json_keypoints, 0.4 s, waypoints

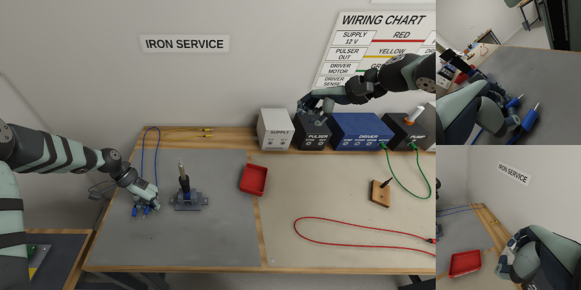R 541 -235 256, -19 40 -90, 90 43 0, 12, tips 14 22 90, 15 57 92, 5 37 62, -9 33 55. L 412 219 -4, -23 3 -97, 13 99 0, 1, tips 15 -28 89, 18 -47 91, 6 -37 57, -8 -34 51. Base. Head 0 45. Camera 135 -1 570, 70 0 -71, 0 -100 0
{"right": {"points": [563.7, -282.9, 363.2, 526.4, -242.0, 255.6, 555.1, -228.3, 255.5], "thumb": [14.1, 22.2, 90.3], "index": [14.6, 56.7, 91.7], "middle": [5.2, 36.6, 62.3], "ring": [-8.8, 33.4, 54.9]}, "left": {"points": [439.7, 215.7, 112.8, 413.6, 229.7, -3.9, 410.9, 208.5, -3.9], "thumb": [14.7, -27.7, 89.0], "index": [17.6, -46.7, 90.8], "middle": [5.6, -36.8, 57.3], "ring": [-8.4, -34.1, 51.2]}, "base": [0.0, 0.0, 0.000], "head": [0.000, 0.787]}

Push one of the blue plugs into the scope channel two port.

{"right": {"points": [563.9, -282.8, 363.1, 526.5, -241.9, 255.4, 555.4, -228.1, 255.4], "thumb": [13.6, 22.6, 90.8], "index": [14.4, 57.2, 91.4], "middle": [5.2, 36.7, 62.5], "ring": [-8.8, 33.8, 54.5]}, "left": {"points": [438.5, 213.9, 111.5, 410.2, 228.2, -4.7, 407.6, 208.4, -4.8], "thumb": [16.8, -41.2, 82.6], "index": [18.2, -34.7, 83.2], "middle": [5.6, -36.8, 54.7], "ring": [-8.4, -34.6, 48.9]}, "base": [0.0, -0.1, 0.000]}
